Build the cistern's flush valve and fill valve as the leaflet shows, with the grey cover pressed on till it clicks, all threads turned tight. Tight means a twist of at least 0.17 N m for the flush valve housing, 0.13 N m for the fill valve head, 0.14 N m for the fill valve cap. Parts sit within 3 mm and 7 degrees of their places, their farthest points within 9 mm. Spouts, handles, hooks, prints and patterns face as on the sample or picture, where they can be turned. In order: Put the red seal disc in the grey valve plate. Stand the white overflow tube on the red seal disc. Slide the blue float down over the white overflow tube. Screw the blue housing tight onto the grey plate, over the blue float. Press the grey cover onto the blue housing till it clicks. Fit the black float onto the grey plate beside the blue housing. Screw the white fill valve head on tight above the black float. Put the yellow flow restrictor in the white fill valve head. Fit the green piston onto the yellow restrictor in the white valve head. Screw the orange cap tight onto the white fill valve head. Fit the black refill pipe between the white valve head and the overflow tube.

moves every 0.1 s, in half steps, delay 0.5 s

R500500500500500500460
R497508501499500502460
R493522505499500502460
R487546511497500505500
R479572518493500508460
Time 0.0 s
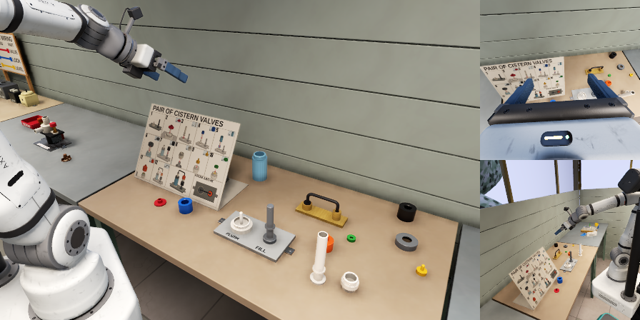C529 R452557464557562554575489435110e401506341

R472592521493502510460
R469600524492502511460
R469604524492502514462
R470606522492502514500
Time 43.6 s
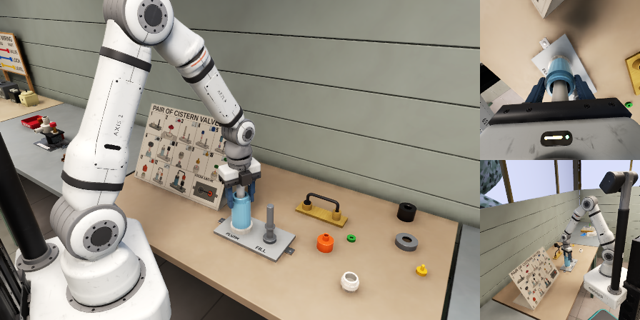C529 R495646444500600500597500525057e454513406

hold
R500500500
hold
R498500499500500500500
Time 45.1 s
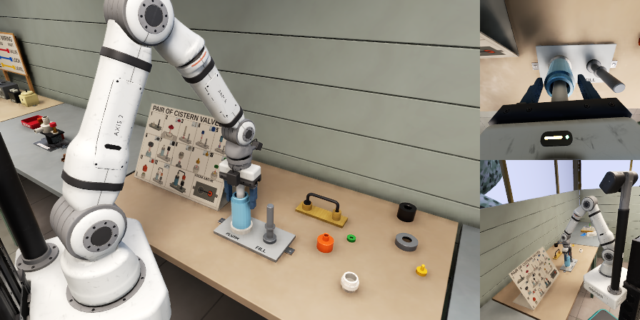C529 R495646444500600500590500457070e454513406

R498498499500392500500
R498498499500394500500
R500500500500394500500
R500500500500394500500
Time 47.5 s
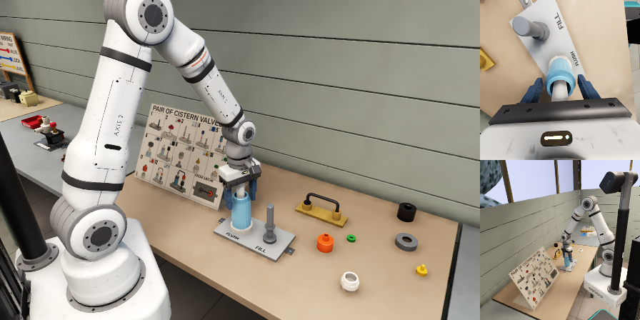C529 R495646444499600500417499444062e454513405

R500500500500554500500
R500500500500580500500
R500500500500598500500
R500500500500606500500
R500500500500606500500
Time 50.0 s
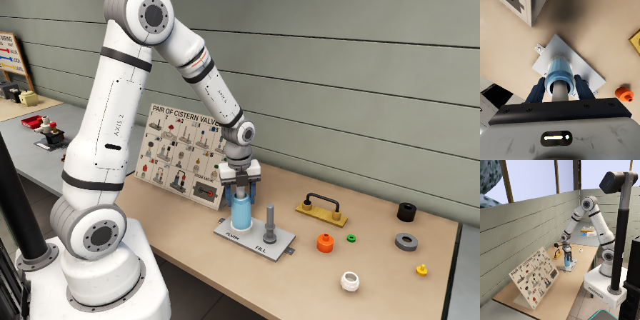C529 R495646444500600499600500502058e454513406

hold
hold
hold
R500498500
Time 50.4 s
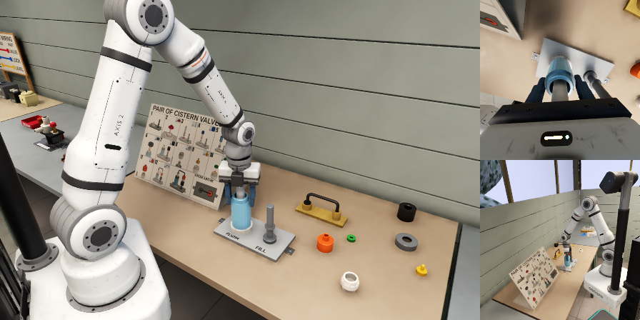C529 R495646444500600499598500481057e454513406

R500486500
R500470500
R500446500
R500428500500500500508
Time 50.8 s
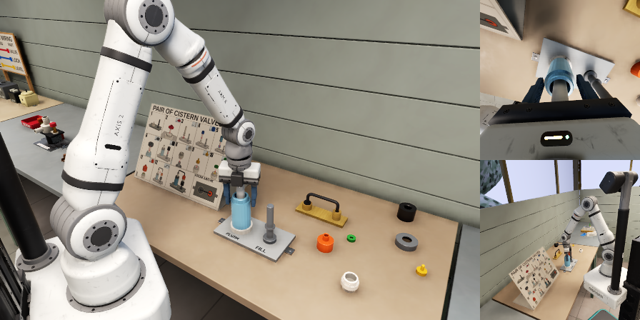C529 R495646444500600499598500480070e454513406

R503418497503504499500
R513418495507506499500
R539436484510510498500
R567462470512512498500
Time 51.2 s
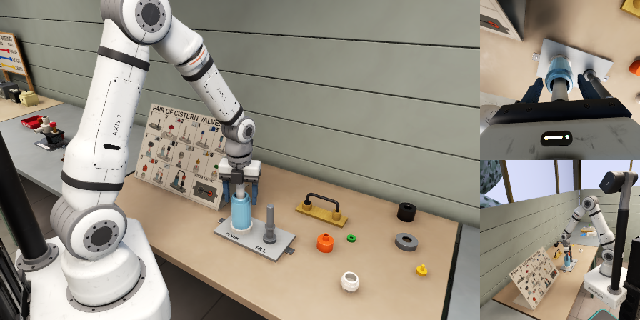C529 R495642444500600499598500479070e451511403

R588490461512514497500
R597510456512512497500
R597524454510512496500
R597530454509510495500
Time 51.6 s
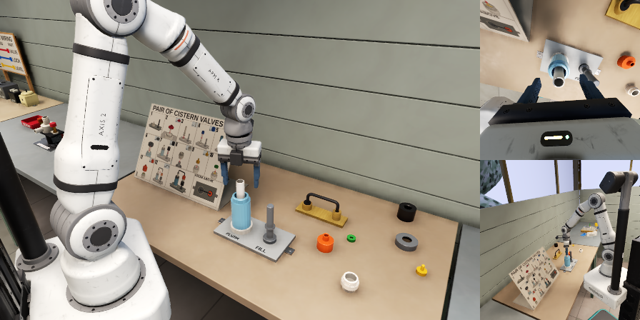C529 R497625444501600503597500476078e443507393

R598534457509510495500
R599534461509510495500
R601536467509512495500
R603536472509512493500
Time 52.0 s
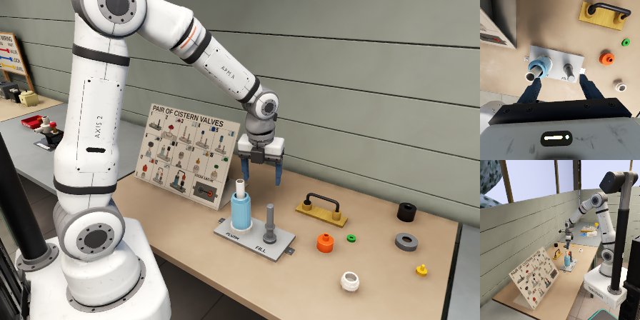C529 R515624435503599512594501467078e451509391

R603536478511510494500
R603534483511510494500
R605534488509512493500
R607534493509512493500
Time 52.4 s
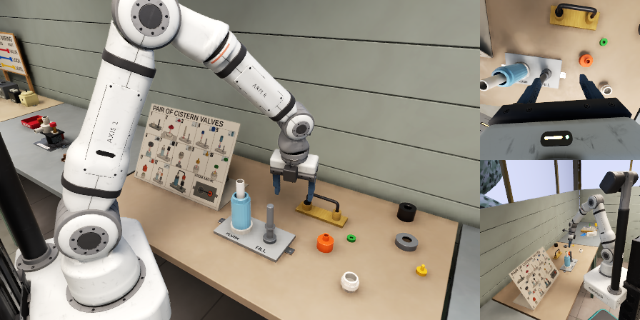C529 R536631427507598518592501460078e466515391

R607536499509510493500
R607536504509510493500
R607534508508510492500
R607534513508512492500
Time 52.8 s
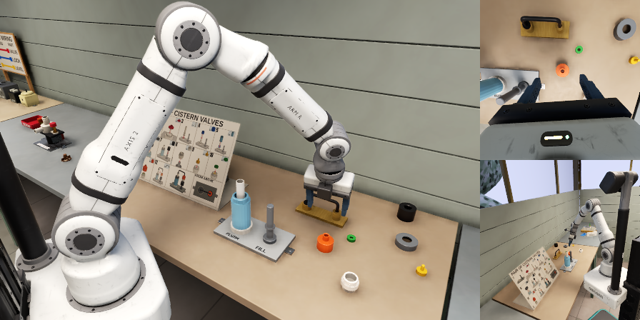C529 R558639422512596525588501453078e482524390

R606536516509512493500
R604538516509510493500
R599540513509510493500
R588542513508510492500
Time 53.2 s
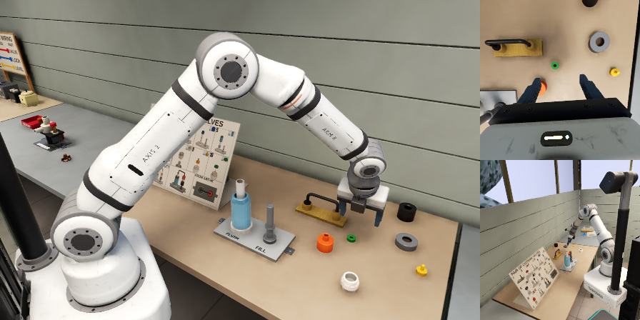C529 R580646422518594530584501446078e497538390

R561538510507508494500
R534528508504506495500
R512514503
R503504503
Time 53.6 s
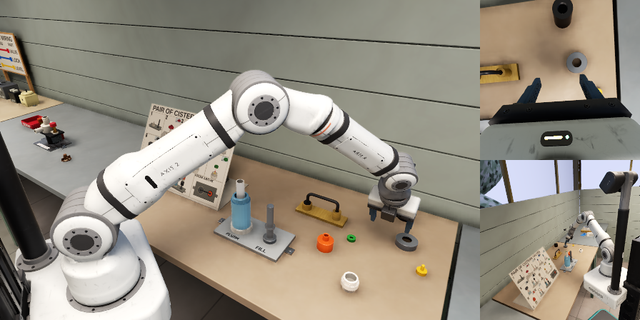C529 R602654424524591533580501440078e509557390

hold
hold
R498508499
R498518499
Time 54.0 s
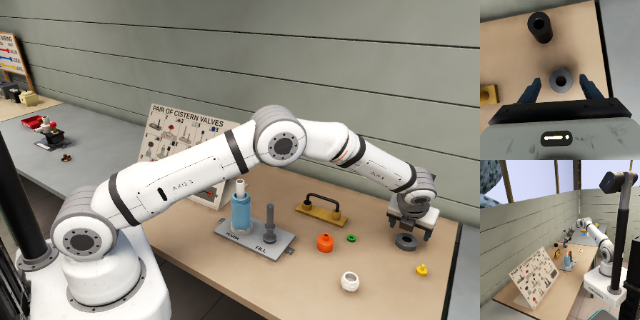C529 R614661426529589536577501436078e514568391

R496532498
R496536498
R498532499
R498524499
